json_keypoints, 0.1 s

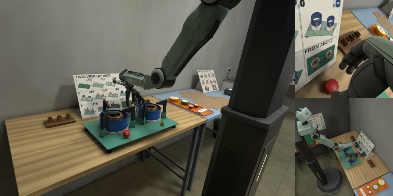R 697 -135 71, 0 0 -100, 35 -94 0, 52, tips 20 21 148, 30 91 150, 8 92 150, -13 48 79. Base. Camera -247 589 503, 70 -65 -30, -66 -75 10
{"arm": {"points": [696.0, -134.4, 191.3, 683.9, -101.1, 71.2, 709.2, -168.1, 71.4], "thumb": [19.8, 20.6, 148.4], "index": [30.3, 91.1, 149.7], "middle": [7.9, 91.5, 149.7], "ring": [-13.4, 48.4, 79.3]}, "base": [0.0, 0.0, 0.000]}

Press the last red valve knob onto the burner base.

{"arm": {"points": [695.3, -134.1, 191.2, 683.4, -100.7, 71.0, 708.7, -168.1, 71.4], "thumb": [19.9, 20.7, 148.4], "middle": [7.7, 91.0, 149.6], "ring": [-13.4, 48.4, 79.4]}}
